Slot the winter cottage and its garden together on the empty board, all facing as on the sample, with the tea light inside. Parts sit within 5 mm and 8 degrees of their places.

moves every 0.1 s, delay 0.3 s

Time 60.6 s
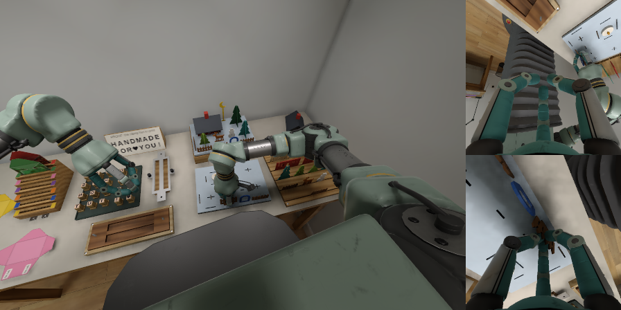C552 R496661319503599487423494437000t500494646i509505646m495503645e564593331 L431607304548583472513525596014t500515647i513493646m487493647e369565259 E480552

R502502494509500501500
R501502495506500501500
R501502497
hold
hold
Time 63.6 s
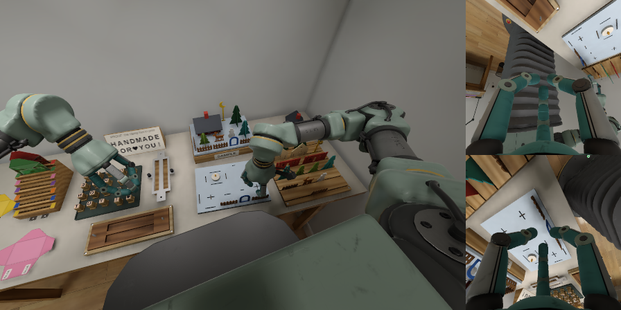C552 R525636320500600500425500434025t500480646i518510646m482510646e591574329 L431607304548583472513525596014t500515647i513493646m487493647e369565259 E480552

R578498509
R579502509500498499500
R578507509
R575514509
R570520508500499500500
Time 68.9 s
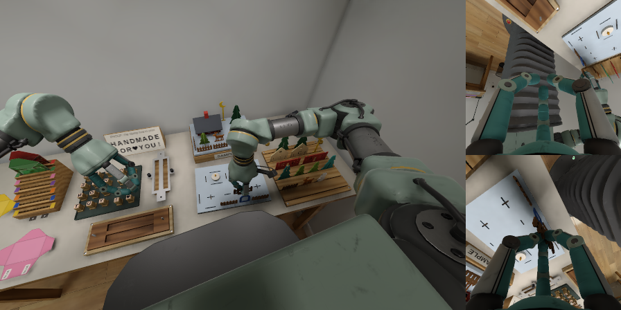C552 R506639318503599488425494434000t500494645i508505646m495502645e577576334 L431606304548583472513525596014t500515647i513493646m487493647e369564259 E480552

R456530493499501500500
R475533496
R489533497
R498527499
R501519499500500501500
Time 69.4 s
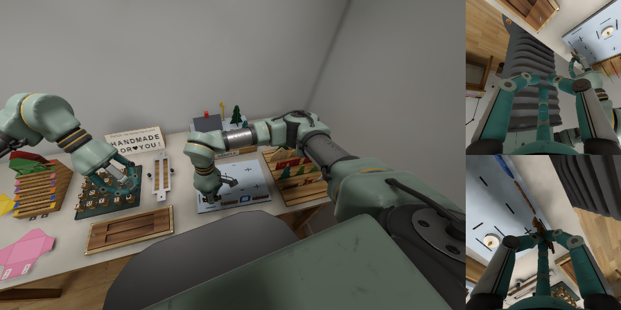C552 R480648314504599484424493436000t500494645i508505646m495502645e549585336 L432607304548583472513525596014t500515647i513493646m487493647e369565259 E480552

R501509500
hold
hold
R501499499
hold
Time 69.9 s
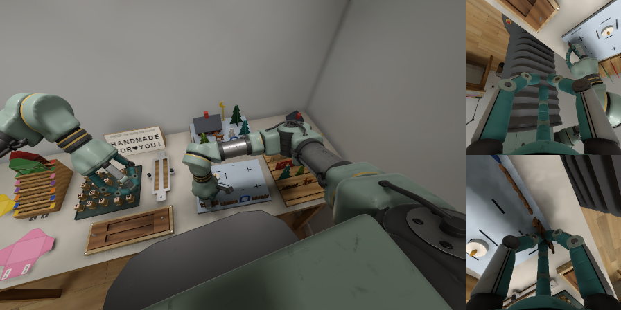C552 R478658314503599484424492436000t500494645i508505646m495502645e545591333 L431606304548583472513525596014t500515647i513493646m487493647e369565259 E480552

hold
hold
hold
R503499500
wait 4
R501500499
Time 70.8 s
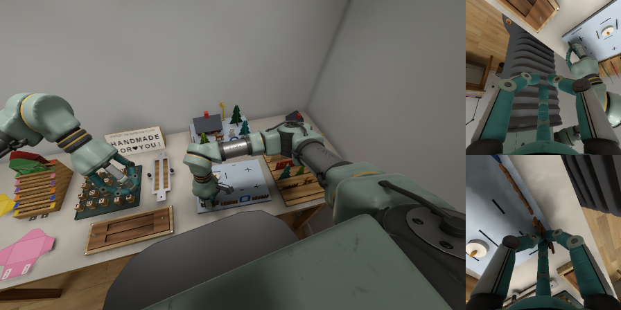C552 R479658314503599484424492436000t500494645i508505646m495502645e546592333 L431607304548583472513525596014t500515647i513493646m487493647e369565259 E480552

R500502499
R500504498501500499500
R500505498
R501504499
R501502501
R501501502
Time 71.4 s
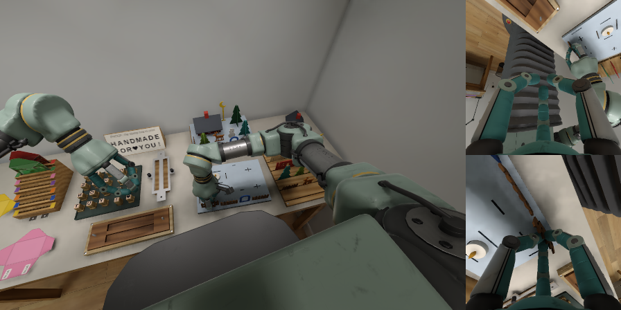C552 R478659314504599484424493436000t500494645i508505646m495502645e546592332 L431607304548583472513525596014t500515647i513493646m487493647e369565259 E480552

R500500503
R500500503
R500499503501500501500
R501499501502500501500
R501499499504500501500
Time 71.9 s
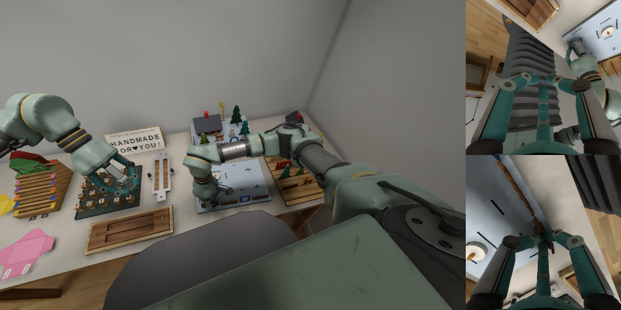C552 R478660315504599484424493436000t500494645i508505646m495503645e545593332 L431606304548583472513525596014t500515647i513493646m487493647e369565259 E480552

R501499496506500501500
R502500495509500502500
R502501493510500502500
R502502494509500502500
R502502495
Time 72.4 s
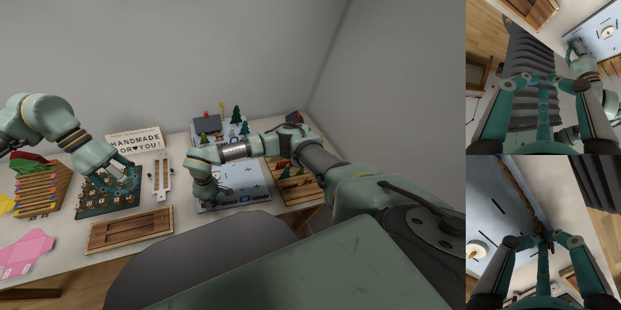C552 R478661315503599489424495436000t500494645i508505646m495503645e545592332 L431607304548583472513525596014t500515647i513493646m487493647e369565259 E480552

hold
hold
R501500499
hold
hold
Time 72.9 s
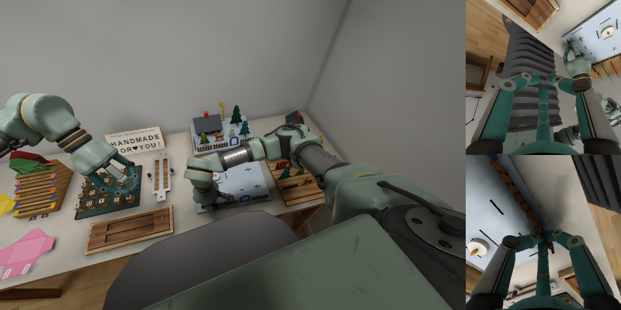C552 R478662313501600498424500435000t500494645i508505646m495502645e545593332 L431607304548583472513525596014t500515647i513493646m487493647e369565259 E480552

Rt500519488i474484479m524487480
Rt500509495i486492492m513493492
R501500499t500499500i499500500m500500501
Rt500498500i501501500m499501500
Rt500498499i502501499m498502499
Rt500497499i502502499m497502499
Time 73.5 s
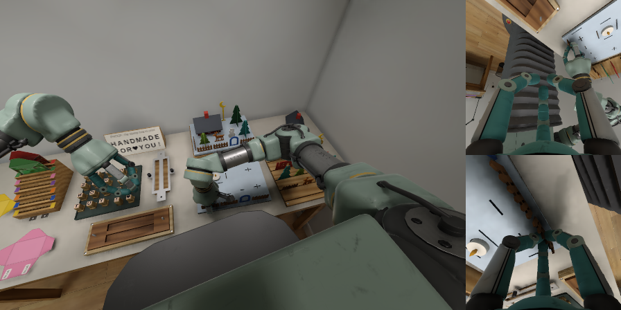C552 R478662313501600498424500435000t500493645i509505646m494503646e545593332 L431607304548583472513525596014t500515647i513493646m487493647e369565259 E480552

R502498500t500492500i507504499m490506500
R502490500t500491501i508505500m489507501
R504481500t500492502i506503501m492505501
R511471502t500496501i502501501
R522466504
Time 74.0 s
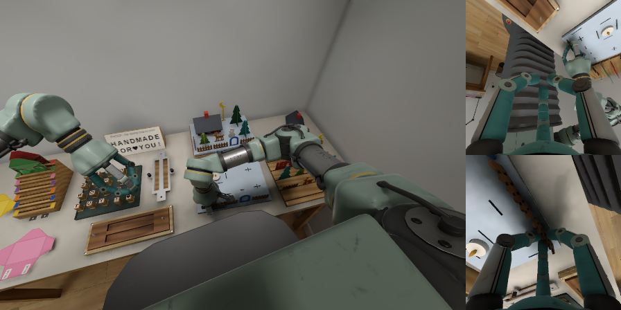C552 R478662313501600498424500435014t500486645i514508646m488506645e545594332 L431607304548583472513525596014t500515647i513493646m487493647e369565259 E480552

R539466509501499500500t500499500
R555468513
R568473516501498500500
R574478518e577472497
R577484518500498501500
